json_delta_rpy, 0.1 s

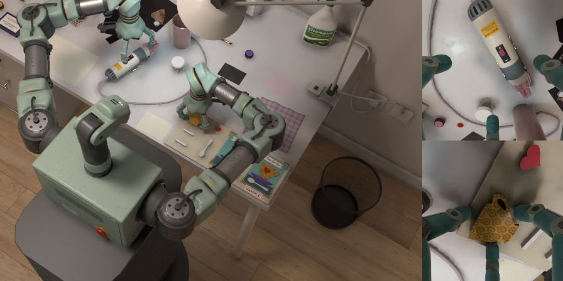R 474 -20 24, 0 -1 -100, -100 0 0, 58, tips 0 -37 147, 32 18 147, -32 18 147. L 525 275 138, 0 0 -100, 26 97 0, 105, tips 0 61 147, 53 -30 147, -53 -30 146. Base. Camera -383 -464 1678, 43 19 -88, 53 -85 8

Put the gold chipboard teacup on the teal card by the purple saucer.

{"right": {"grip": 0.34, "thumb": {"thumb_x": 0.0, "thumb_y": 1.0, "thumb_z": 0.0}, "index": {"index_x": -1.0, "index_y": -1.0, "index_z": 0.0}, "middle": {"middle_x": 1.0, "middle_y": -1.0, "middle_z": 0.0}}}
